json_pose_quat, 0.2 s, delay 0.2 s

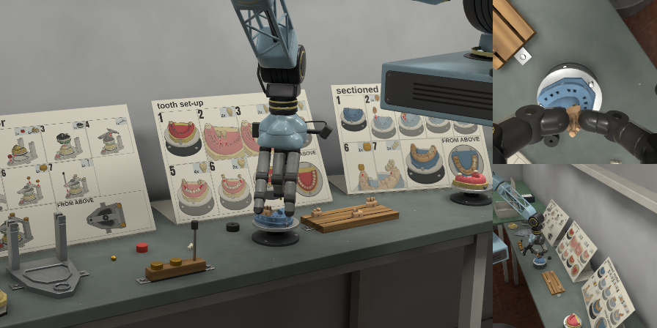R 488 122 108, 0 -2 -100, -53 85 -2, 8, tips 0 -18 158, 30 94 176, 0 14 160, -30 108 170. Camera -631 1381 600, 68 -69 -25, -71 -70 1
{"arm": {"position": [0.488, 0.122, 0.108], "rotation": [0.003, 0.273, -0.962, 0.012], "gripper": 0.008, "thumb": [0.000, -0.018, 0.158], "index": [0.030, 0.094, 0.176], "middle": [0.000, 0.014, 0.160], "ring": [-0.030, 0.108, 0.170]}}

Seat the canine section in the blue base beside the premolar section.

{"arm": {"position": [0.489, 0.142, 0.082], "rotation": [0.002, 0.232, -0.973, 0.009], "gripper": 0.000, "thumb": [0.000, -0.013, 0.155], "middle": [0.000, 0.007, 0.156], "ring": [-0.030, 0.108, 0.171]}}
